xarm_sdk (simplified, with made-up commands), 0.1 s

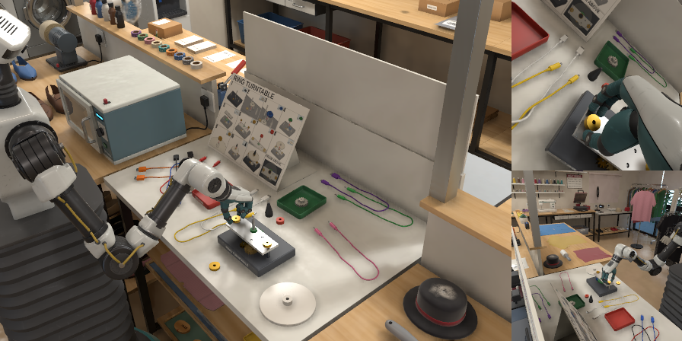R 483 -271 949, 0 1 -100, 97 25 0, 29, tips 16 25 124, 24 69 126, 6 68 125, -10 40 62, -21 39 56. Camera -88 -1423 1955, 41 73 -55, 86 -52 -5
arm.set_servo_cartesian([482.6, -271.1, 948.8, -180.0, -0.6, 104.2])
arm.set_gripper_position(253)
arm.move_thumb(15.6, 25.1, 124.3)
arm.move_index(23.8, 69.2, 125.8)
arm.move_middle(6.4, 68.1, 124.8)
arm.move_ring(-9.6, 39.7, 62.2)
arm.move_little(-21.5, 38.9, 56.5)

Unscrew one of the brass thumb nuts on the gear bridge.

arm.set_servo_cartesian([483.3, -270.7, 948.2, -179.6, -0.1, 79.1])
arm.set_gripper_position(252)
arm.move_thumb(15.4, 25.2, 124.3)
arm.move_index(23.8, 69.4, 125.8)
arm.move_middle(6.4, 68.3, 124.8)
arm.move_ring(-9.6, 39.7, 63.6)
arm.move_little(-21.2, 39.3, 59.4)
